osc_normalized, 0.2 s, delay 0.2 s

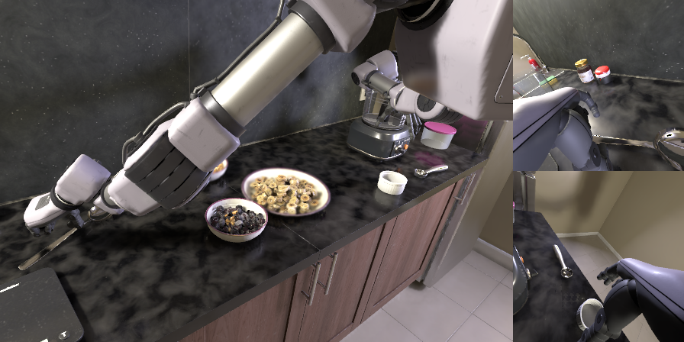R 557 -267 199, 9 1 -100, -62 -78 -6, 96, tips 15 -12 123, 26 105 124, 5 106 125, -16 106 122, -40 102 103. L 319 737 52, 29 -1 -96, -13 -99 -3, 28, tips 15 -17 109, 24 -76 109, 5 -43 74, -11 -40 66, -27 -37 59. Base. Camera -398 456 593, 85 -22 -48, -21 -97 8

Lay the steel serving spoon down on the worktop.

[0.000, 0.000, 0.000, 0.000, 0.000, 0.000, -1.00, 0.000, 0.000, 0.000, 0.000, 0.000, 0.000, 0.000, 0.000, 0.000, 0.000, 0.000, 0.000, 0.000, 0.000, 0.000, -0.010, -0.020, 0.113, 0.211, 0.040, 0.058, 0.42, 0.000, 0.000, 0.000, 0.000, 0.000, 0.000, 0.000, 0.000, 0.000, 0.000, 0.000, 0.000, 0.000, 0.000, 0.000, 0.000, 0.000, 0.000]
